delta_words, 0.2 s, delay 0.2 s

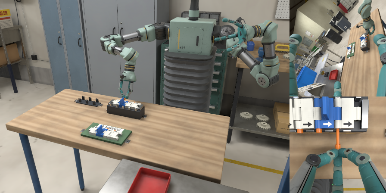R -114 607 1276, -14 93 -34, -63 18 75, 0, tips 0 -7 148, 8 4 148, -7 4 148. L 392 251 1212, -98 12 -15, -10 37 93, 142, tips 0 82 147, 71 -41 147, -71 -41 147. Base. Camera 1571, 0 43 90, 100 1 0

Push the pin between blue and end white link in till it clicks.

R left 3 near 7t500506497i494496497m507496496 L right 0 B500500500
